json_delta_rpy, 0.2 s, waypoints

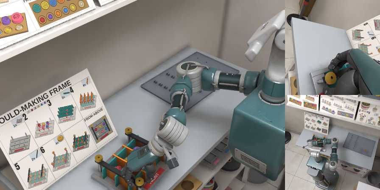R 299 305 92, 0 -2 -100, 66 75 -1, 39, tips 15 20 125, 24 73 125, 6 75 125, -10 40 64, -21 39 58. Base. Camera -220 868 1034, 53 -59 -61, -75 -66 -1

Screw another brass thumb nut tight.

{"arm": {"position": {"x": 0.9, "y": -0.9, "z": -0.2}, "rotation": {"roll": 0.0, "pitch": 0.5, "yaw": 26.0}, "thumb": {"thumb_x": 0.3, "thumb_y": -0.3, "thumb_z": -0.3}, "index": {"index_x": -0.1, "index_y": -0.1, "index_z": 0.0}, "middle": {"middle_x": 0.0, "middle_y": -0.2, "middle_z": 0.1}, "ring": {"ring_x": 0.0, "ring_y": 0.1, "ring_z": 1.8}, "little": {"little_x": -0.1, "little_y": 0.5, "little_z": 1.2}}, "base": {"forward": 0.1, "left": -0.1, "turn_left": 0.0}}
